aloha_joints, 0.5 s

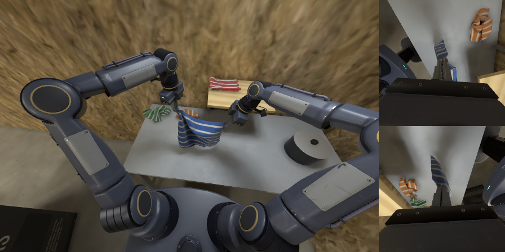R joints 23 30 44 95 -23 65 -64, 467 -120 293, -2 34 -94, -100 -3 1, 2. L joints 16 31 51 83 -37 87 -75, 473 138 363, -1 -7 -100, 92 -39 2, 2. Torso joints 584. Base. Head 8 52. Camera 48 11 791, 61 9 -79, 14 -99 0
[0.286, 0.542, 0.895, 1.456, -0.643, 1.522, -1.308, 0.02, 0.394, 0.531, 0.764, 1.651, -0.399, 1.138, -1.115, 0.02, 0.584, 0.000, 0.000, 0.000, 0.141, 0.907]

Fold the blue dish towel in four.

[0.299, 0.562, 0.803, 1.451, -0.625, 1.431, -1.059, 0.00, 0.246, 0.535, 0.689, 1.488, -0.540, 1.343, -1.042, 0.00, 0.584, 0.000, 0.000, 0.000, 0.138, 0.907]
